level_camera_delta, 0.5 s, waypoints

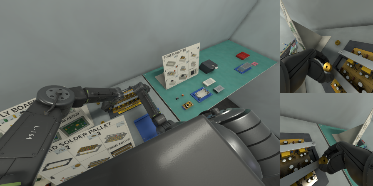R 34 648 446, 0 100 0, 50 0 87, 18, tips 16 22 105, 21 54 105, 5 51 106, -8 36 47, -18 35 43. L -233 649 306, 0 100 0, 98 0 18, 35, tips 12 -15 105, 19 -63 106, 5 -63 105, -9 -34 55, -18 -33 50. Base. Camera 1499, 0 83 56, 100 0 0

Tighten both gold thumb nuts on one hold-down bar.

R501501500500501499498t500499500i500501500m499500500r500500500l501499501 L497500499500501500481t500489500i501507500m500511500r500499499l500500500 B500500500
